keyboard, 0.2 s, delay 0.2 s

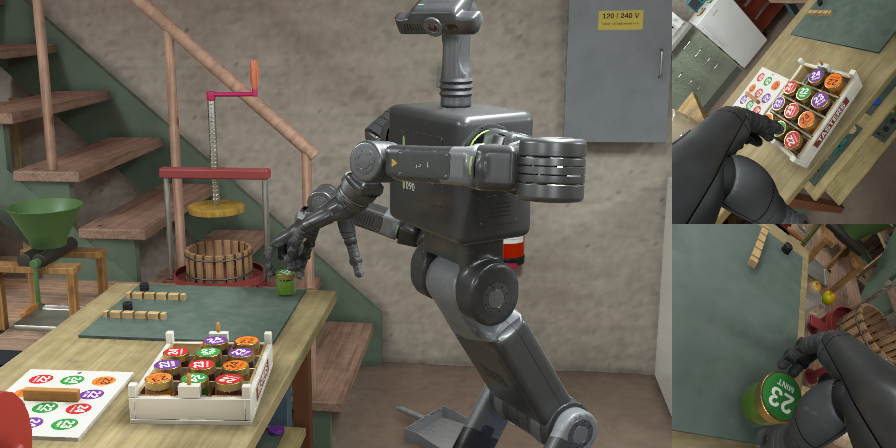R -142 671 2295, 0 100 0, -92 0 39, 64, tips 15 7 125, 23 87 126, 6 86 125, -10 40 66, -21 39 60. L -20 448 1564, 0 100 0, 87 0 -49, 96, tips 15 12 123, 21 -106 124, 4 -106 125, -13 -107 122, -28 -104 102. Base. Camera 740, 0 23 97, 100 2 0

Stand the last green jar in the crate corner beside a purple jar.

R> x13 thumb 0 3 0 index 0 -4 0 middle 0 -5 0
